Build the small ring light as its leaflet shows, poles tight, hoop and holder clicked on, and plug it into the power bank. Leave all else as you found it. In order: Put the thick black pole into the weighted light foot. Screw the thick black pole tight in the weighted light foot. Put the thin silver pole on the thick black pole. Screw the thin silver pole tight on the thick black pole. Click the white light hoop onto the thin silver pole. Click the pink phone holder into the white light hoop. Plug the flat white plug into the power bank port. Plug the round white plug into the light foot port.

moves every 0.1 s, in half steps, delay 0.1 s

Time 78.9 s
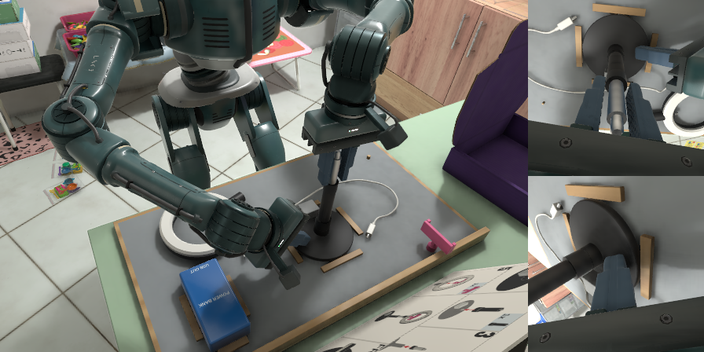C543 R524640360557569545446572457000e429593374 L533610366500600500411500454024e560563436

L500502498502386500500
L500502498500388500500
L500502498500388500500
L502500498500388502500
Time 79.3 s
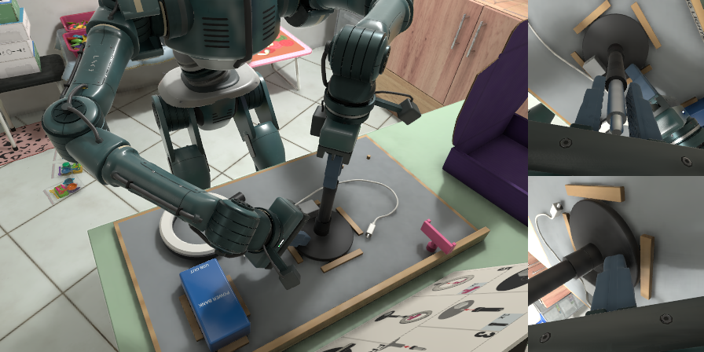C543 R524640360557569545446572457000e429593374 L532610366500600500475500403024e559562436

L500500498500388502500
L502502498500386500500e501486506
L500502498500386500500
L500500498500386500500
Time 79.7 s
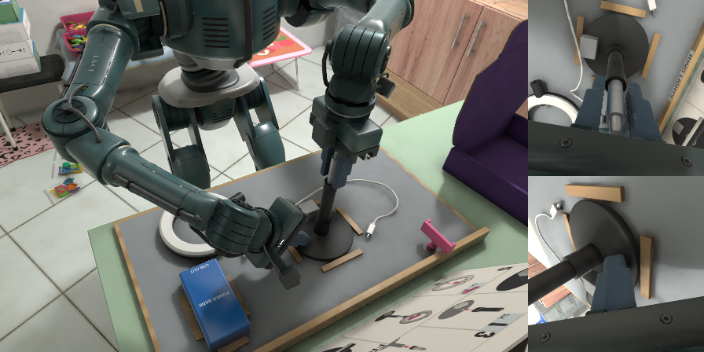C543 R524640360557569545446572457000e429593374 L533610366500600500556500417024e559560436

L500500498500388502500
L502502498500388502500
L502502498500388500500
L500502498500386500500
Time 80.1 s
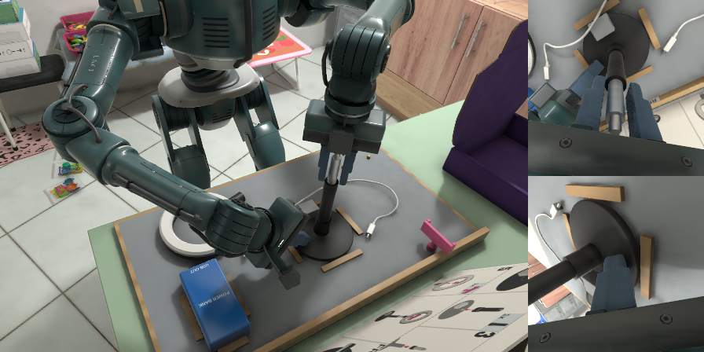C543 R524640360557569545446572457000e429593374 L533609366500600499597500476024e559559436

L500502498500388502500
L500502500500388502500
L502500498500388500500
L502502498502386500500
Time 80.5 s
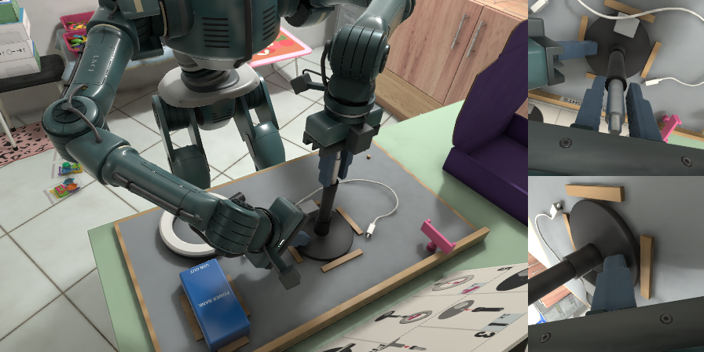C543 R524640360557569545446572457000e429593374 L533609366500600499576500565024e559557437

L500502498502386502500
L500502500500388502500
L500502500500388500500
L500500498500388500500
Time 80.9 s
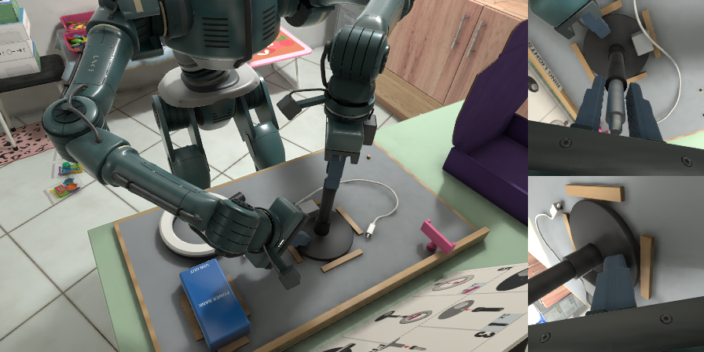C543 R524640360557569545446572457000e429593374 L533610366500600500502500600024e558556437

L500500498500388500500e490484501
L502502498500392502500
L500502498500414502500
L500502498500444500500
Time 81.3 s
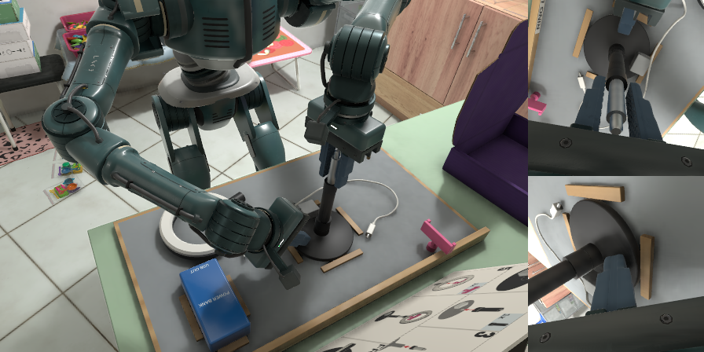C543 R524640360557569545446572457000e429593374 L533609366500600500435500576024e556553437

L500502498502472500500
hold
hold
L500502498500500500500
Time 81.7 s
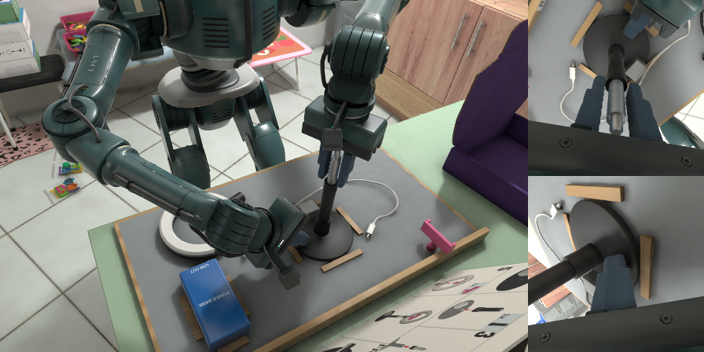C543 R524640360557569545446572457000e429593374 L532610366500600501417500556024e556553437

hold
hold
L502500500500500500476
hold
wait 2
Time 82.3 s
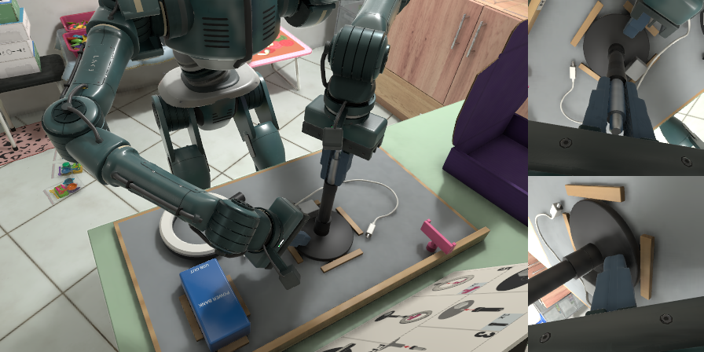C543 R524640360557569545446572457000e429593374 L533609366500600501417500556015e556553437

L500502498500506500500
L500502498500528500500
L500502498500556500500
L500502498500584500500
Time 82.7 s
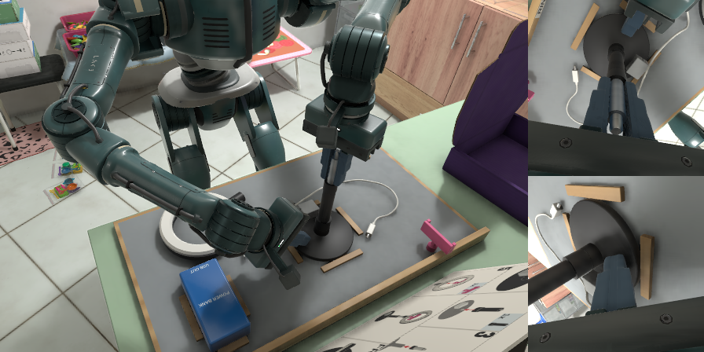C543 R524640360557569545446572457000e429593374 L533609366500600501423500564014e556553437

L500502498500604500500
L500502498500610500500
L500502498500612500500
L500502498500614500500
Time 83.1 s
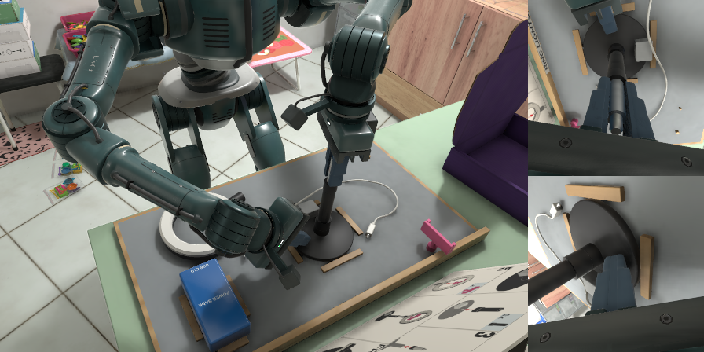C543 R524640360557569545446572457000e429593374 L533609366500600500493500600014e557555437

L500502498500614498500
L500502498500612498500
L500502498500612500500
L500502498498612500500
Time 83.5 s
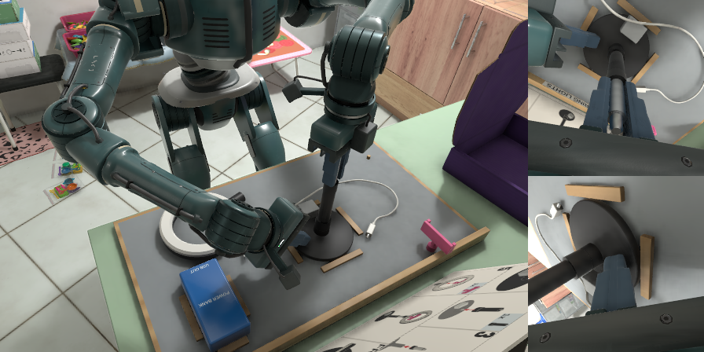C543 R524640360557569545446572457000e429593374 L533609366500600500570500571014e558557436

L500502500498612498500
L500502500498614498500
L502502498498614500500
L502502498498612500500
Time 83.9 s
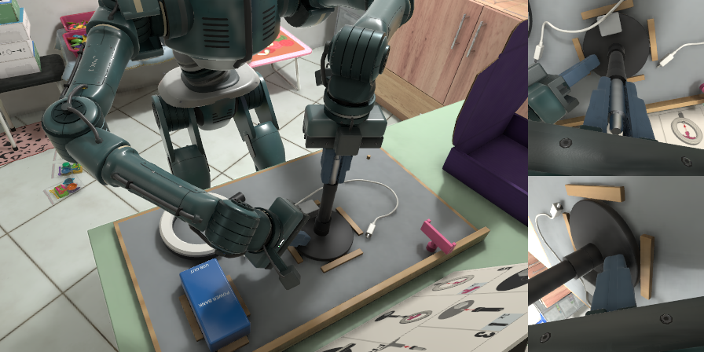C543 R524640360557569545446572457000e429593374 L532610366500600500600500505014e559559436

L502502500498612500500
L502502500498616500500
L502502498500614498500
L500502498500614498500
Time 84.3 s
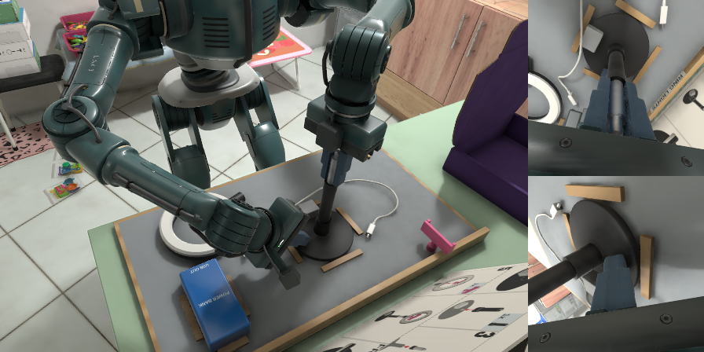C543 R524640360557569545446572457000e429593374 L533610366499600499563500422015e560560436

L500502498500614498500
L500502498500616498500
L500502498500616498500
L500504498500616500500
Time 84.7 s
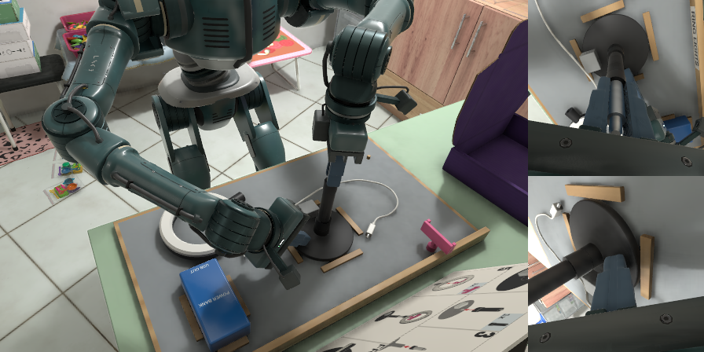C543 R524640360557569545446572457000e429593374 L533610366500600500484500401015e559562436

L500504498500614500500
L500504500500616500500
L500504500498616500500
L502504498500616500500
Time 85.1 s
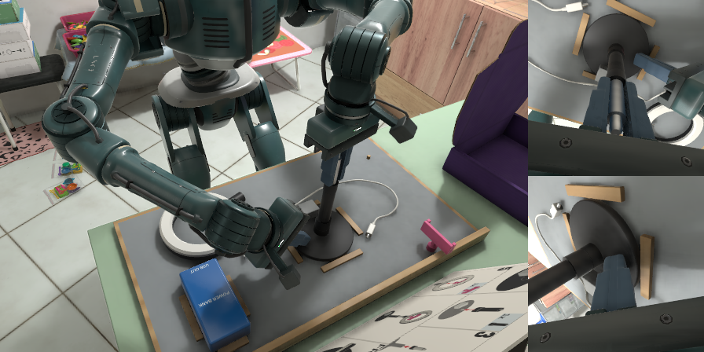C543 R524640360557569545446572457000e429593374 L532610366500600501416500446015e559563435

L502502498500610500500
L502502498500586500500
L502502498500558500500
L502502498500532500500
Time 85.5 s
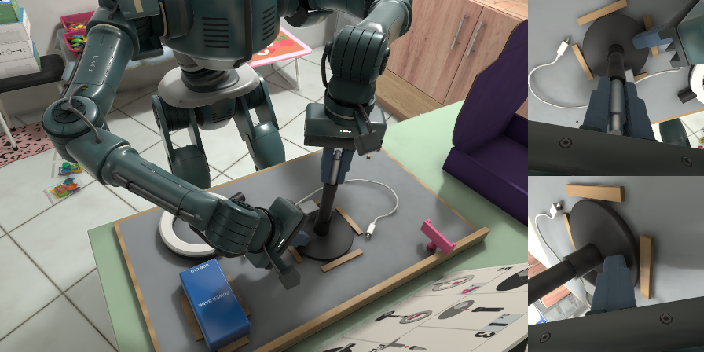C543 R524640360557569545446572457000e429593374 L532610366500600501401500512014e559564435

hold
hold
R496504502500500504500 L502502500500502500526
R498484500500500502500e498484496 L502500500
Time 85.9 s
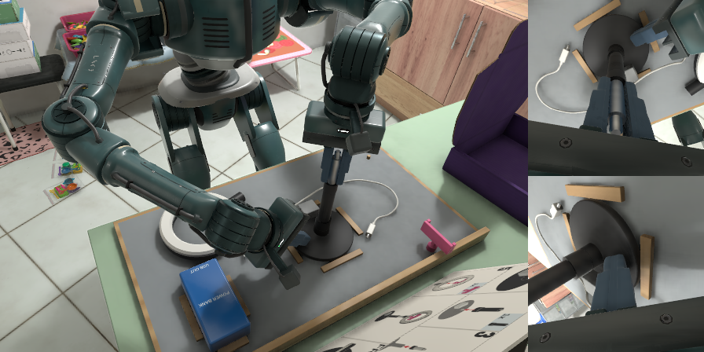C543 R524640360557569544446572457000e429593374 L532610366500600500402500521014e559564435

R489462491 L500488500
R480444480498500498500 L498468500
R476454478 L498450500
R480470482 L500440500
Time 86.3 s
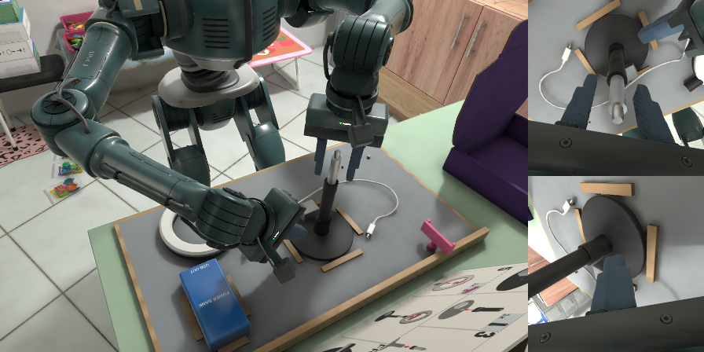C543 R521632358557569544446572456000e427590373 L533605366500600500402500522040e559563435

R489486491 L500436500
L500438500
L498452500
L500468500
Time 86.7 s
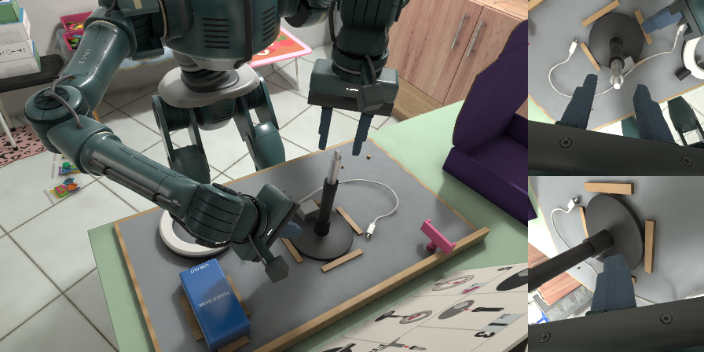C543 R519629356557569544446572456000e425588373 L533592366500600500402500522040e554556435

L500486500
hold
hold
R489502511507512511540 L510502515500494500500
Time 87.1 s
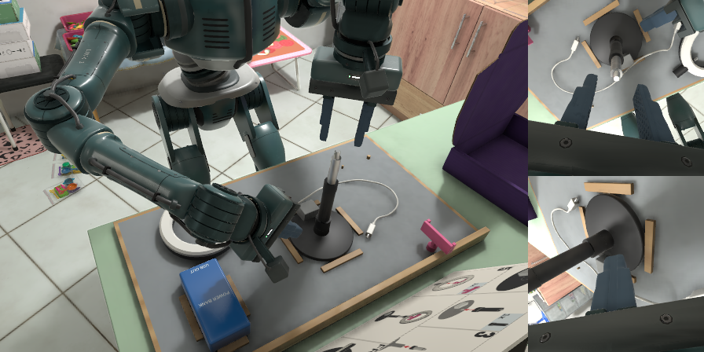C543 R519629356557569544446572456000e425588373 L533589366500600500402500522040e552554435

R477504527515526527540 L520502534498486498500
R464504540520542538540e454466503 L532504557496480498500
R455504551523552546537 L540506576494474499500e605494557
R451506553523560550500 L548508589494468499500e606494573
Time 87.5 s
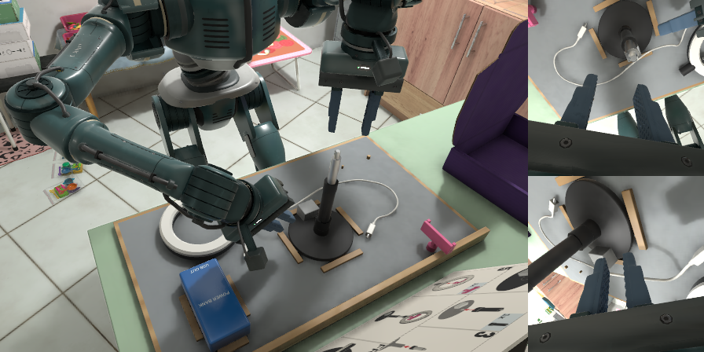C543 R515630361552575541428565474017e420584374 L537589373501600499401501513040e564554440

R452504555523564550500 L555510599494464499500
R450504556521566548500 L555510601494464499500
R450506556519568546500 L555508601494464499500
R451504553515568545500e473460511 L555508603494464501500
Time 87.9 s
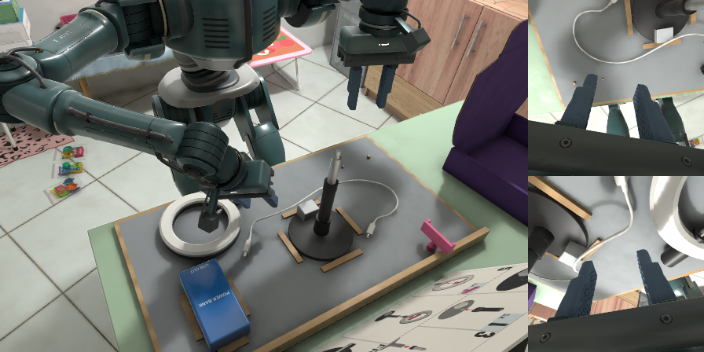C543 R503631375538587532409530529045e410576375 L549592396504600493401503484040e586553458

R455504551512566541500 L555508601494464501500
R464502540508554533500 L552508591494466501500e551508597
R473502527504538522500 L545506578494470501500
R487502513503518510500 L532504557496480500500
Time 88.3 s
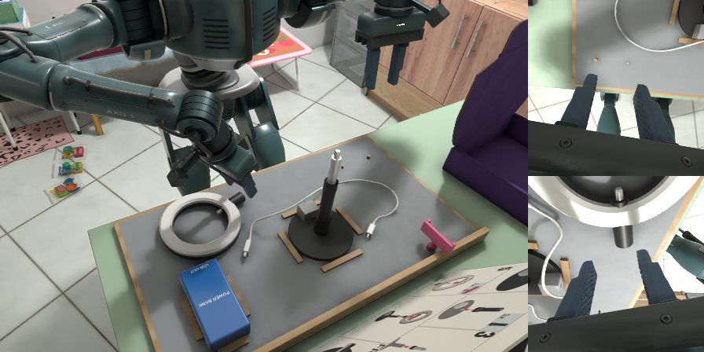C543 R494632385527593524426504567045e406568377 L560593417506599489409501459040e600556479

R496502504502506504500 L520502538498488500500
L510502517500494500500
hold
L500500500
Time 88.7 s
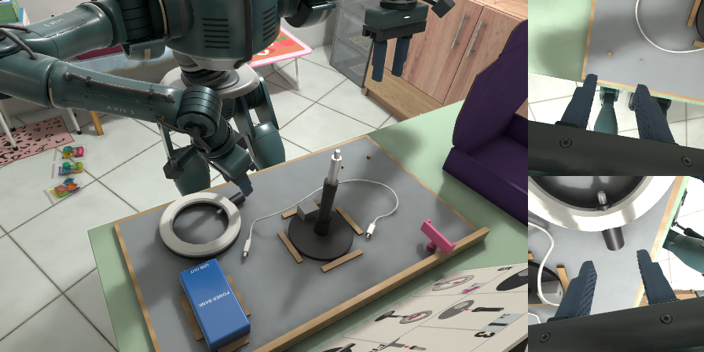C543 R493632386525594524430501571045e405567378 L564594424507599487412500452040e604557489

hold
L500500500
hold
L500500500
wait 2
R498512500
R498528500
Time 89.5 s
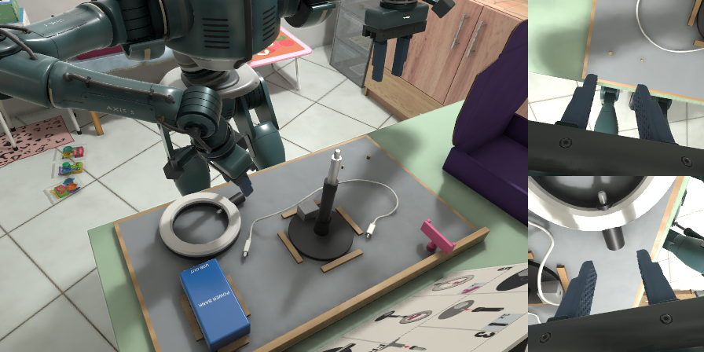C543 R493632386525594524429501571045e405567378 L564594424507599488412500452040e604557489

R498542500
R498546500
R500540502
R500528500
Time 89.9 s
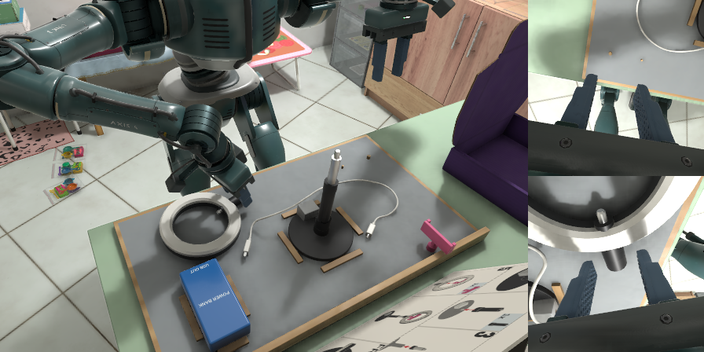C543 R492640386525594525429501571045e406571377 L564594424507599488412500452040e604557489

R500514500 L500500502
hold
R500500500
hold
R500500500500500500460
R500500500500500500460
R500500500500500500460
hold
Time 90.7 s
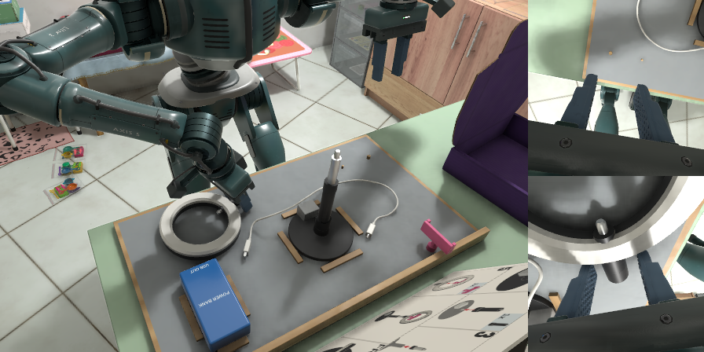C543 R493644386525594524429501571045e406573377 L564594424507599488412500452040e604557489

hold
R500500500500500500460
R500500500500500500467
hold
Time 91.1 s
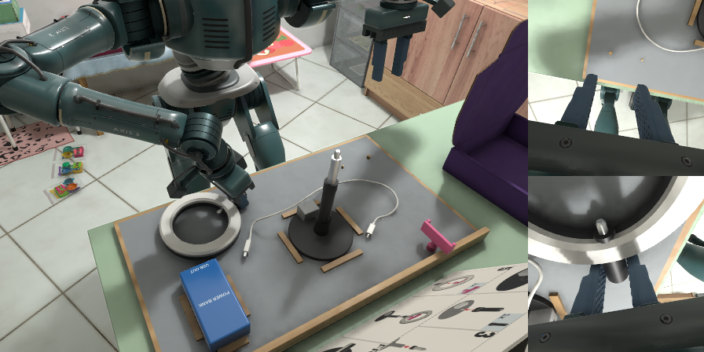C543 R493644386525594524429501571023e406573377 L564594424507599488412500452040e604557489

hold
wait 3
R500482500
R500460500498500500500
R504438498496498498500e494472505
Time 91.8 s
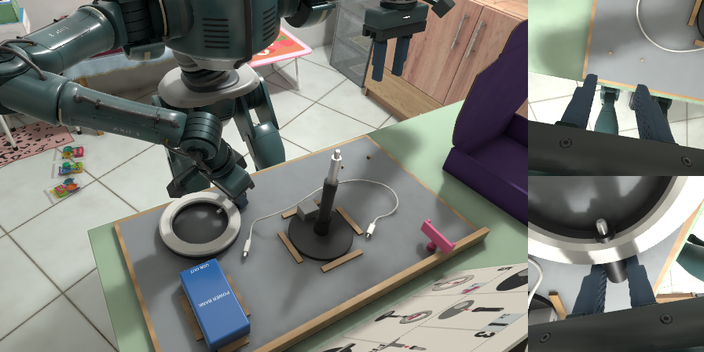C543 R492643386525594525429501571022e406572377 L564594424507599488412500452040e604557489

R510428495491494495500e497462506
R527428485473484489500e502464504
R542436479456472483500e514466502 L500500500
R552442474446466482500
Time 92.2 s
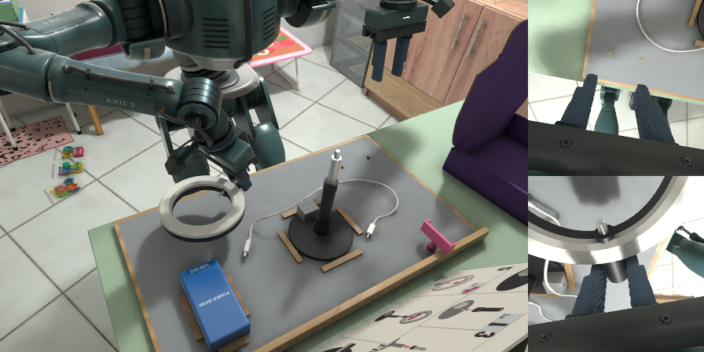C543 R495628385528595516426511566022e405566378 L564594424507599488412500452040e604557489

R553448472442464484500
R551450472440466488500
R552452474437466493500
R550450475437468497500
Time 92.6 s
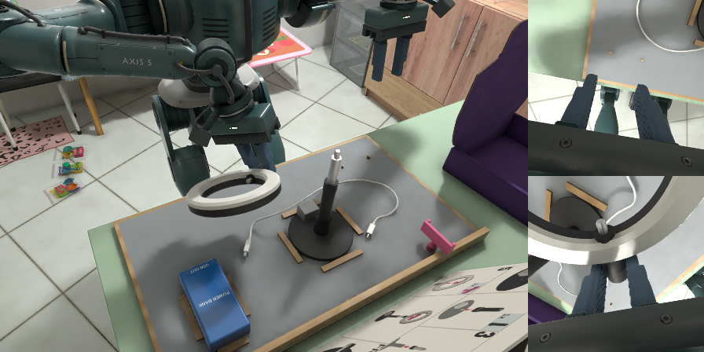C543 R506617379539591485415542533022e410558378 L564594424507599488412500452040e604557489

R549448473436470501500e547460503
R550450475436474505500e553458504
R550448475435476509500e559458508
R548446475435478513500e562460512
